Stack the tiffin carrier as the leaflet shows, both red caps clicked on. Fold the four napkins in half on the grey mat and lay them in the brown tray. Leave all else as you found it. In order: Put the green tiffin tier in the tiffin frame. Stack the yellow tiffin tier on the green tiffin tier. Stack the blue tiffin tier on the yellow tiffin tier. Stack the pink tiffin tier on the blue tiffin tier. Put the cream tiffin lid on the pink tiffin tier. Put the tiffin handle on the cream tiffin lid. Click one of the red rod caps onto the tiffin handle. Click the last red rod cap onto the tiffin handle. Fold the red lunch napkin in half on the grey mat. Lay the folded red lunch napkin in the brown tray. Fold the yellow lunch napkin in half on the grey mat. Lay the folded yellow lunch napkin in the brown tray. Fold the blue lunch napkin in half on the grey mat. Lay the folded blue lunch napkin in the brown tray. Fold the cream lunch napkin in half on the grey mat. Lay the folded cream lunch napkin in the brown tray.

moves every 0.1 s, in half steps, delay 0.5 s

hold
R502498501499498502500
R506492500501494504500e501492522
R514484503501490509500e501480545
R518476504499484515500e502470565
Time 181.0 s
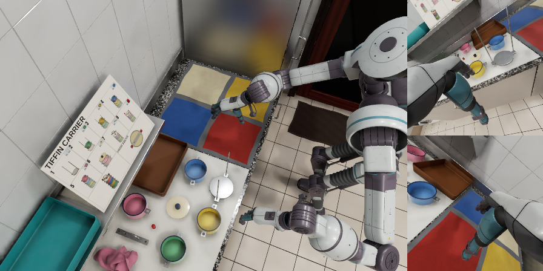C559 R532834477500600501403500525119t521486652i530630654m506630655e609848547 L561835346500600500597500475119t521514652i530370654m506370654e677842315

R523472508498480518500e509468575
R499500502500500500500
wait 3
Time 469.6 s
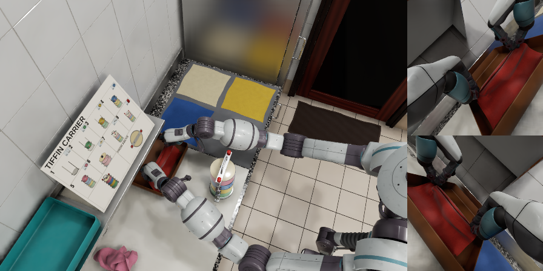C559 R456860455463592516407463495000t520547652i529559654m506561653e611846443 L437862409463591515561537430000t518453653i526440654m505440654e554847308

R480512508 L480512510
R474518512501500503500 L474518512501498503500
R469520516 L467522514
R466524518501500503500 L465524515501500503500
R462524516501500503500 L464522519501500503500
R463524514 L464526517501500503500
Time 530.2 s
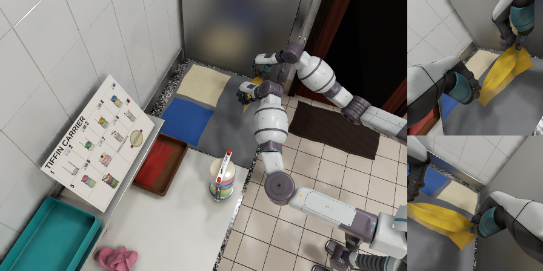C559 R578838551492600504414491551000t521547654i530563655m506561655e694837490 L555840506492600503568508428000t521452652i531438655m507440653e577801370

hold
hold
hold
hold
hold
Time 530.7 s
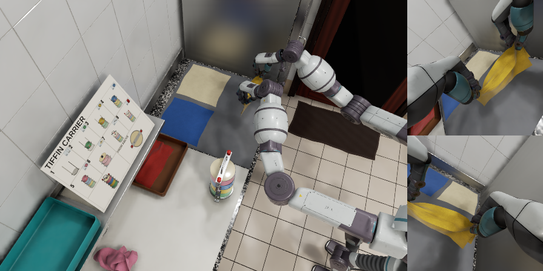C559 R577836551492600503414492550000t521547654i530563655m506561655e694836490 L555839506492600503568508427000t521452652i531438655m507440653e576800369

hold
R499488497502496501500 L499488496500502500500
R496474494502492501500 L499474491500504500500
R491454488502490501500 L497456486500508500500
R489442483500486500500 L497444480500510500500e483468481
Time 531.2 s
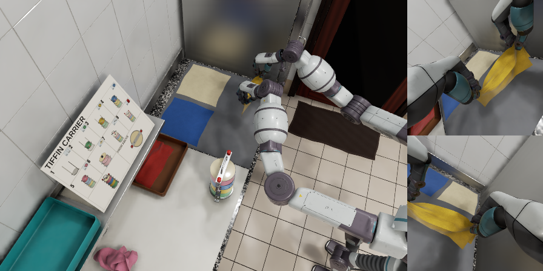C559 R577836550492600503414492550000t521547654i530563655m506561655e694836490 L555839506492600503568508427000t521452652i531438655m507440653e576800369

R483432475500484500500 L489432471499510502500
R480428467500484500500 L483428464499510502500
R474434453500486500500 L472436454498510499500
R472442443503488499500 L466442447499510497500
R469450434503490499500 L458450440501508498500
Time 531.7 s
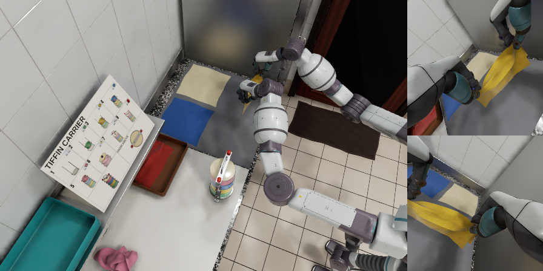C559 R577832550492600504412491546000t521547654i530563655m506561655e693834491 L555834504492600504566508425000t521452652i531438655m507440653e575799368

R468456429501492498500 L455458437500508500500e475482440
R469458427500492500500 L453460436500508500500e477480441
R471458428500492500500 L452458438
R471462428501492498500 L454460439501506498500
R469462427501494498500 L452460438501506498500
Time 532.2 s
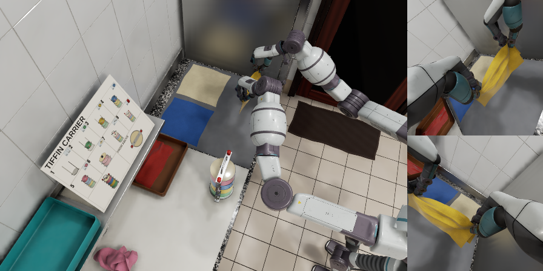C559 R571815540491600504407490535000t521547654i530563655m506561655e686826491 L550818495492600504559508420000t521452652i531438655m507440653e569791359

R469458427501494498500 L451460436500506500500
R469460427500494500500 L453462436498506499500e487482448
R472464435500494500500 L459464443498506499500e489480454
R478470443501494498500 L464470453500506500500
R483474458 L472474465500504500500
